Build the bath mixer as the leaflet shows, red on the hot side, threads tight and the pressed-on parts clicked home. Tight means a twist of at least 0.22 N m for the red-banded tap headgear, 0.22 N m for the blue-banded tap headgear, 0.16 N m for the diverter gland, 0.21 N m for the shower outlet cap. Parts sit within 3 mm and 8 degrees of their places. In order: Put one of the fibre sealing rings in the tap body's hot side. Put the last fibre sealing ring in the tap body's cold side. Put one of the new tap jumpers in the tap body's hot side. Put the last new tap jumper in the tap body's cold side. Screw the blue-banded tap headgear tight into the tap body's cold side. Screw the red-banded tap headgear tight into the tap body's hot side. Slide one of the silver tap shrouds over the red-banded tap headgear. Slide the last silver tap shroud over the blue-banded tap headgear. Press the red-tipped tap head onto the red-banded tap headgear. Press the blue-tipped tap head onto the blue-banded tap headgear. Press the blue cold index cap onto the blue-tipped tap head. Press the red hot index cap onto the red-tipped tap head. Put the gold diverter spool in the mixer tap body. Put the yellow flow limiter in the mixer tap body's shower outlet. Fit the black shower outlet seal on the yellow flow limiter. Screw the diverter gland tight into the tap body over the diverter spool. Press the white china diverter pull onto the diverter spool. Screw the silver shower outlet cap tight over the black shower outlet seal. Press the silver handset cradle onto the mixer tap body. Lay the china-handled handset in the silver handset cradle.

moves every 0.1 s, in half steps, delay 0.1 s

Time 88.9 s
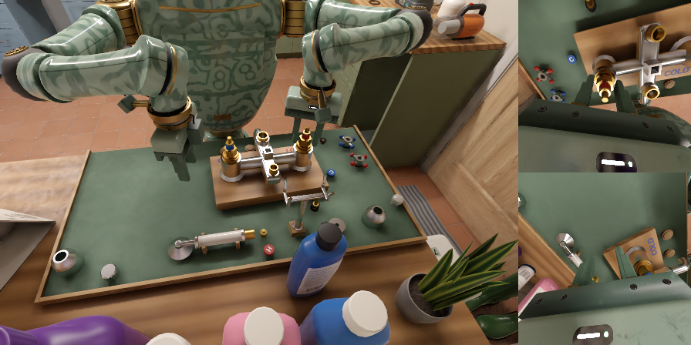C550 R469605338501600501508499600039e401566361 L534608366500600500400500502036e590560410

L500500502500392498500
L500500500500392500500
L500498500500394500500
L500498502500394500500
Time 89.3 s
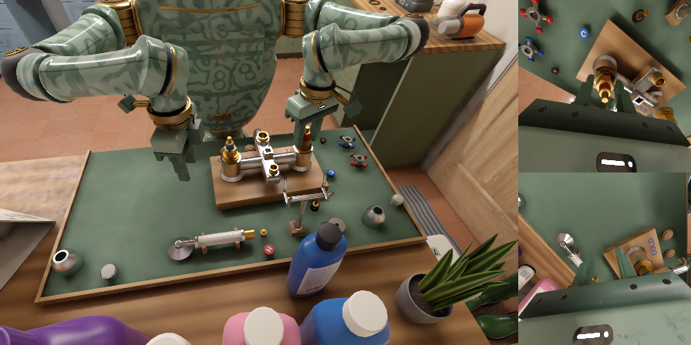C550 R469605338501600501508499600039e401566361 L534608366500600500429500429036e590564409

L498498502500394500500
L498500502500392498500
L500500502500392498500
L500500500500394500500
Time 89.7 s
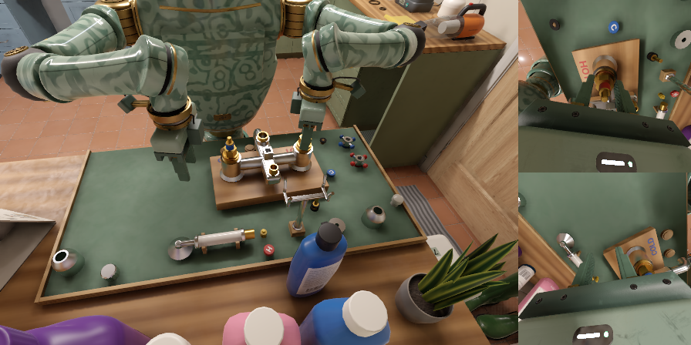C550 R469605338501600501508499600039e401566361 L534608366501600499502499400036e589568408

L500500500500394500500
L500500502500400500500
L498498502500438500500
L498498502500478500500
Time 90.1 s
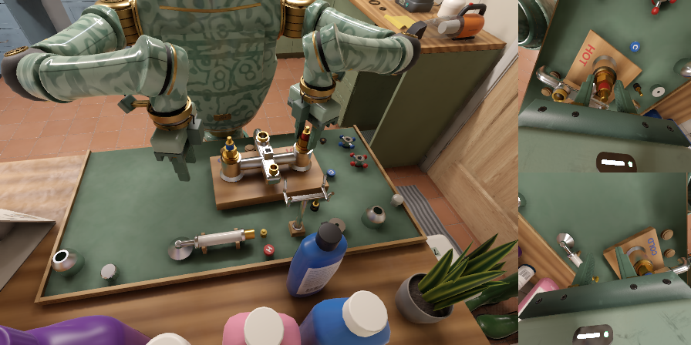C550 R469605338501600501508499600039e401566361 L534608366500600499564499423036e589573408

hold
L500500502500502500463
hold
hold
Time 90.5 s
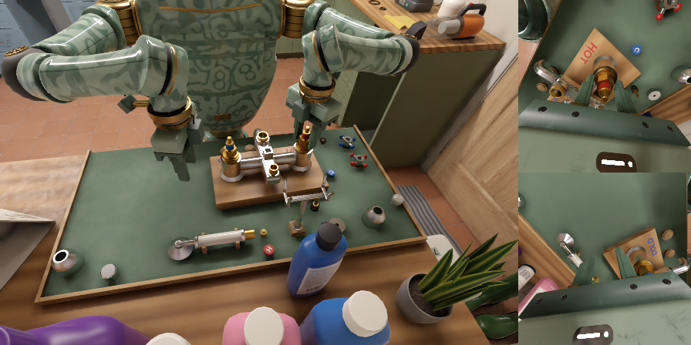C550 R469605338501600501508499600039e401566361 L534608366500600499564499424036e589573408

hold
hold
L500498502
L500498502500506500500
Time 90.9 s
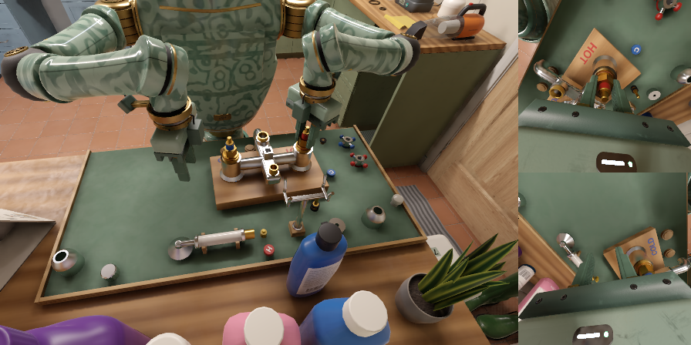C550 R469605338501600501508499600039e401566361 L534608366500600499564499423025e589573408

L500500502500542500500
L500500502500582500500
L500500502500602500500
L500500502500606500500
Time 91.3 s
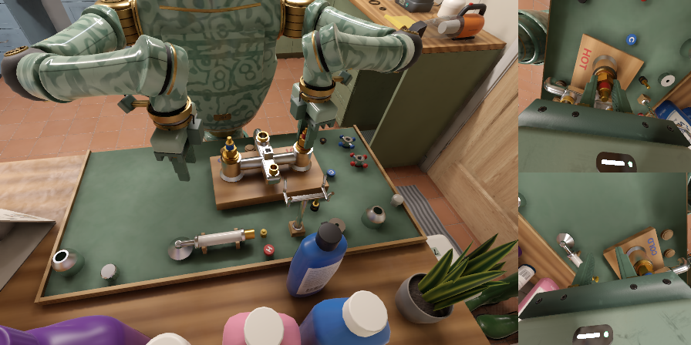C550 R469605338501600501508499600039e401566361 L534608366500600499519499402025e589569408

L500500502500604500500
L500500502500604500500
L502500502500604500500
L502500502500604500500
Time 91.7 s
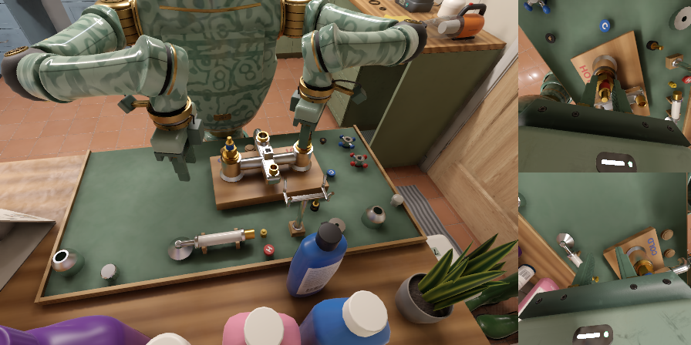C550 R469605338501600501508499600039e401566361 L534608366500600499436500423025e590565409

L502500500500604500500
L502500500500604500500
L502500500500604500500
L502500500500604500500
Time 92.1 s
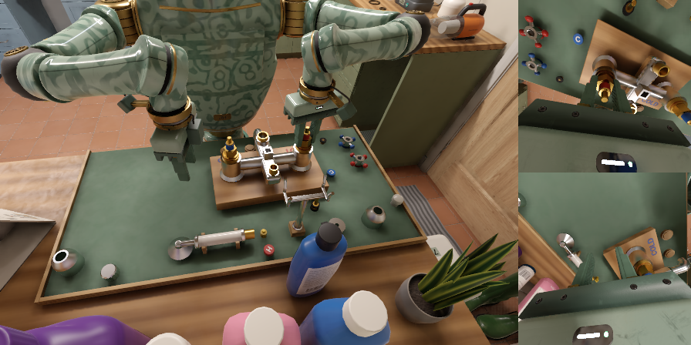C550 R469605338501600501508499600039e401566361 L534608366500600499400500491025e590560410

L502500500500604500500
L502500500500604500500
L502500500500606500500
L502500500500606500500
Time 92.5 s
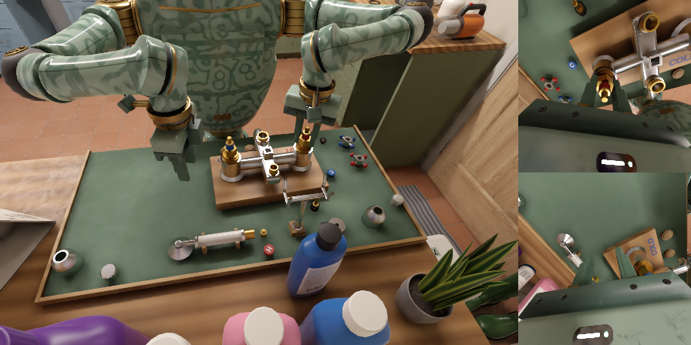C550 R469605338501600501508499600039e401566361 L534608366500600499423501564025e590557411

L502500500500604500500
L502500500500604500500
L502500500500604500500
L502500500500604500500
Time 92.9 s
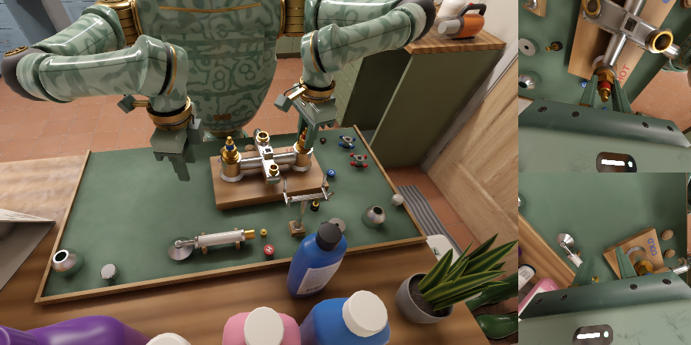C550 R469605338501600501508499600039e401566361 L534608366500600499481501598025e589554411

L502500500500604500500
L502500500500604500500
L502500500500604500500
L502500500500598500500
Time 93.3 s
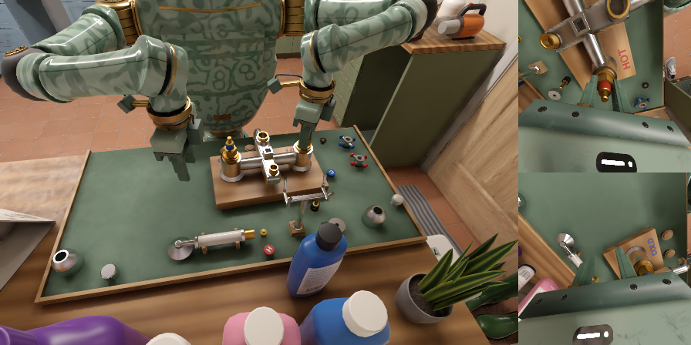C550 R469605338501600501508499600039e401566361 L534608366500600499556501583025e589551412

L502500500500562500500
hold
hold
hold
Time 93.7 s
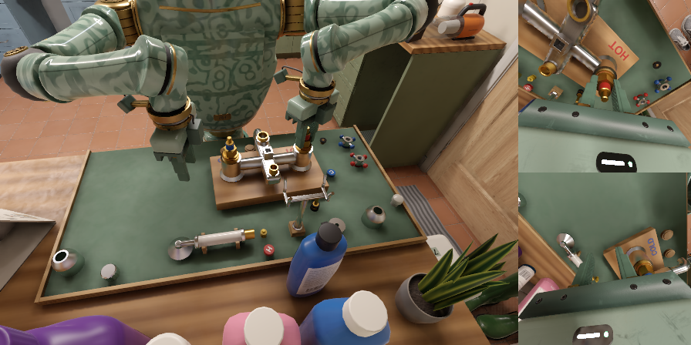C550 R469605338501600501508499600039e401566361 L534608366500600499576501564025e589550412

L502500500500500500511
hold
hold
L500498502
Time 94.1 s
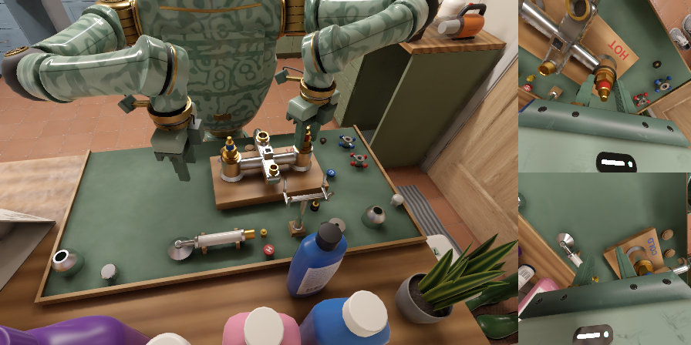C550 R469605338501600501508499600039e401566361 L534608366500600499577501564036e589550412

L500498502500476500500
L500498502500436500500
L500500500500408500500
L500500500500400500500
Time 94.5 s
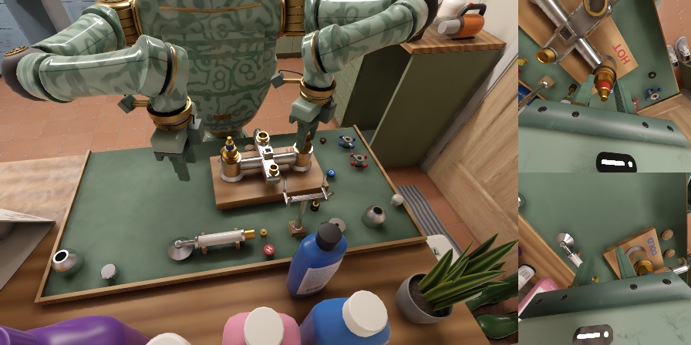C550 R469605338501600501508499600039e401566361 L534608366500600499545501589036e589552412

L498498502500398500500
L500498502500398500500
L500500502500400500500
L500500502500400500500
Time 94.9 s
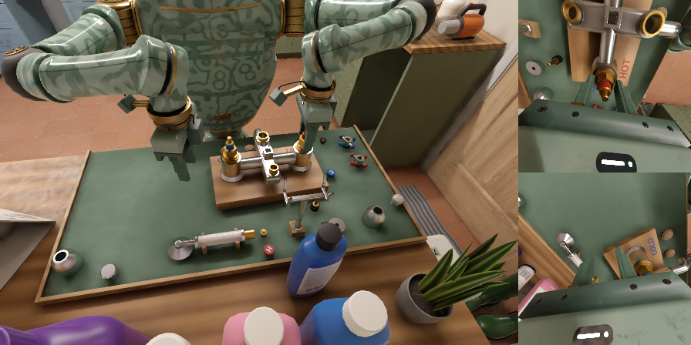C550 R469605338501600501508499600039e401566361 L534608366500600500471500596036e590554411

L500498500500398498500
L500498502500398498500
L498500502498400500500
L498500502498400500500
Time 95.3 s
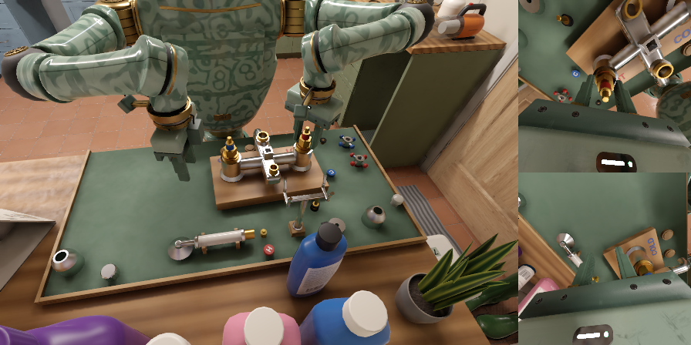C550 R469605338501600501508499600039e401566361 L534608366500600499413501549036e590557411

L500498500500398500500
L500500500500398500500
L500500500500400500500
L500500502500400500500
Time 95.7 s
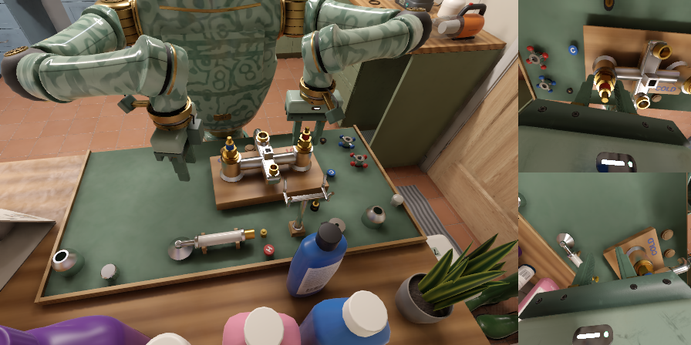C550 R469605338501600501508499600039e401566361 L534608366500600499406500466036e590561410

L500498502500398500500
L500498502500398500500
L500500502500400500500
L500500502500400498500
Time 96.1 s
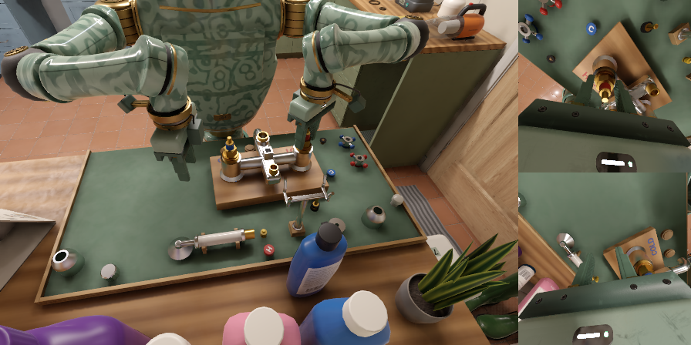C550 R469605338501600501508499600039e401566361 L534608366500600499447499415036e590565409

L498500502500400498500
L498498500500398500500
L500498500500422500500
L500500502500462500500
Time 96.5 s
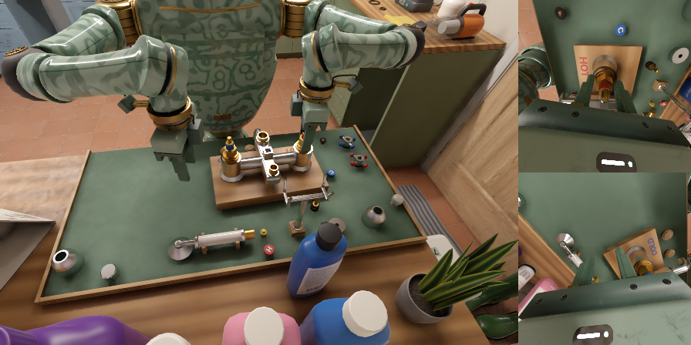C550 R469605338501600501508499600039e401566361 L534608366500600499517499401036e589569408

hold
hold
L500498500500502500463
hold
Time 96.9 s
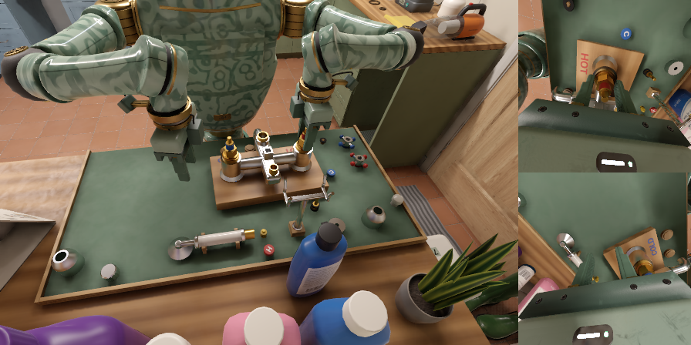C550 R469605338501600501508499600039e401566361 L534608366500600499518499402025e589569408

L500500502500500500500
hold
L500500502500522500500
L500500502500562500500
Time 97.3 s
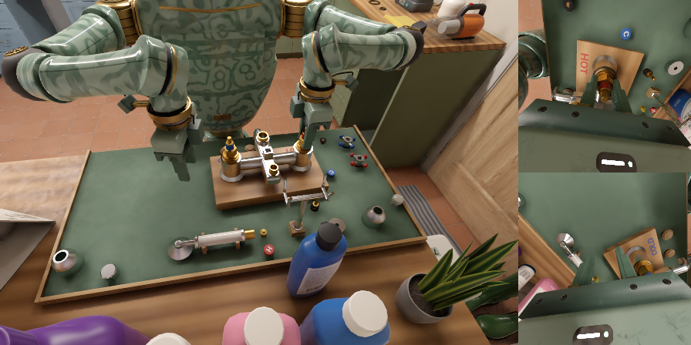C550 R469605338501600501508499600039e401566361 L534608366500600499512499401025e589569408

L500500502500590500500
L500500502500600500500
L500500502500600500500
L500500502500600500500
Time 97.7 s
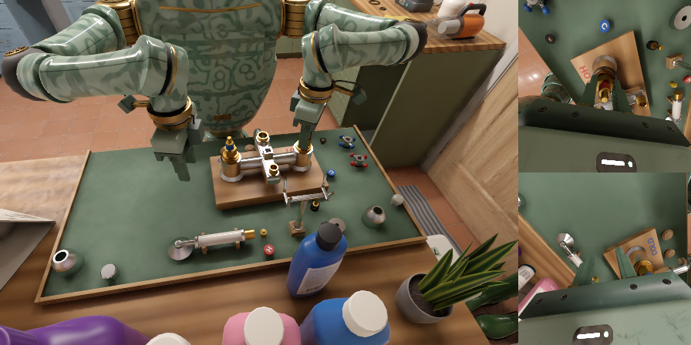C550 R469605338501600501508499600039e401566361 L534608366500600499444500417025e590564409

L500500502500600500500
L500500502500600500500
L502500502500600500500
L502500502500600500500
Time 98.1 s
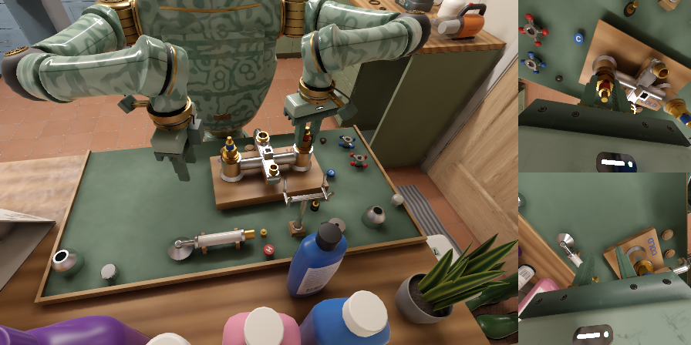C550 R469605338501600501508499600039e401566361 L534608366500600499401500487025e590560410

L502500502500600500500
L502500502500600500500
L502500502500600500500
L502500502500600500500
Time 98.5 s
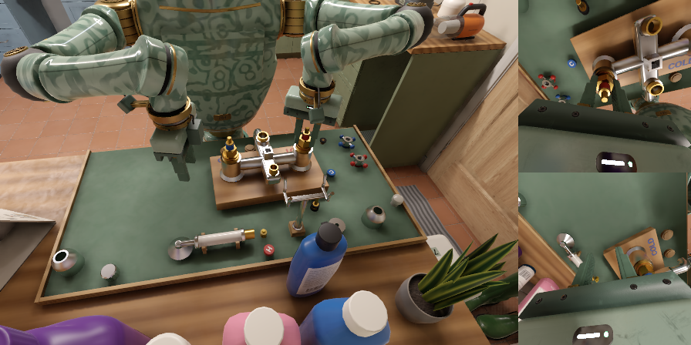C550 R469605338501600501508499600039e401566361 L534608366500600499419501559025e590557411

L502500502500600500500
L502500502500600500500
L502500502500600500500
L502500500500600500500
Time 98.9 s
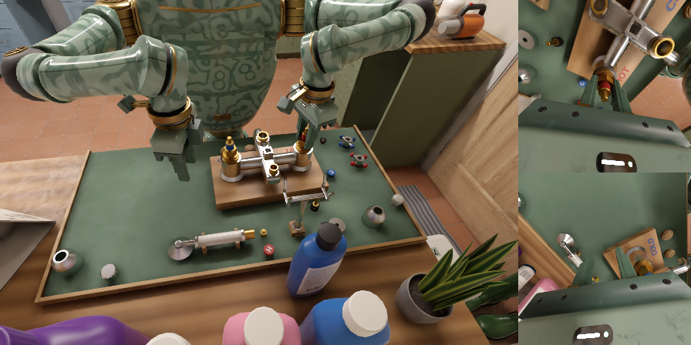C550 R469605338501600501508499600039e401566361 L534608366500600499481501598025e589554411

L502500500500600500500
L502500500500600500500
L504500501500578500500
L504500501500538500500
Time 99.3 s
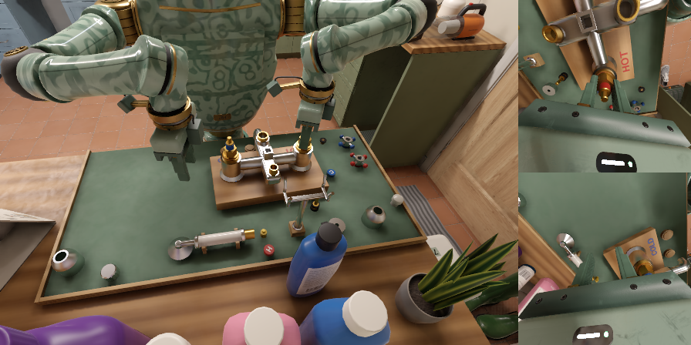C550 R469605338501600501508499600039e401566361 L534608366500600499541501591026e589552412

L502500500500512498500
hold
hold
L502500500500502500513
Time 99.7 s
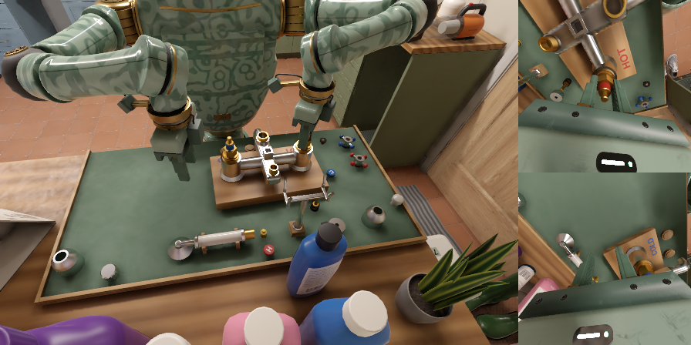C550 R469605338501600501508499600039e401566361 L534608366500600499543501590026e589551412

hold
hold
hold
L500492502
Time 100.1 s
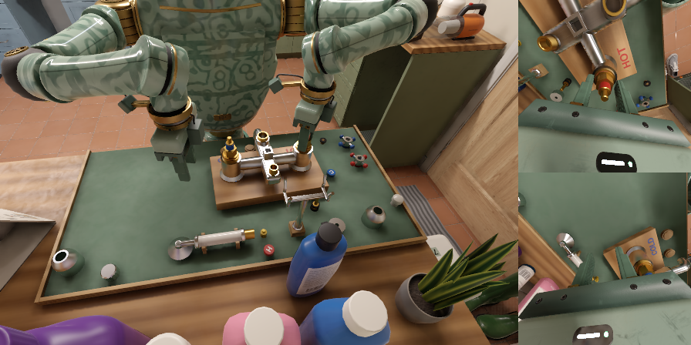C550 R469605338501600501508499600039e401566361 L534609366500600499543501590038e589551412

L500478502
L500460502
L500446500
L505444497
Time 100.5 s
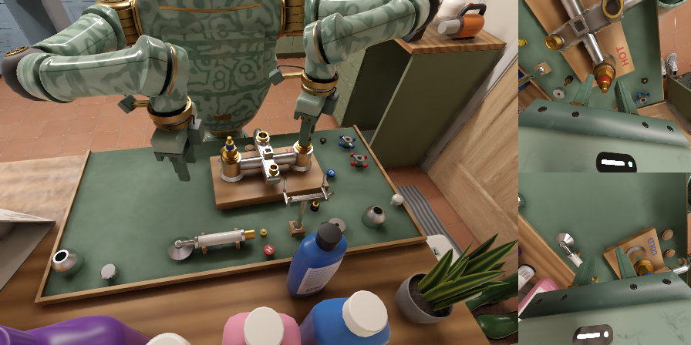C550 R469605338501600501508499600039e401566361 L534601366500600499543501590038e589548413

L512450490
L526472476500500498523
L543502460
L555526446
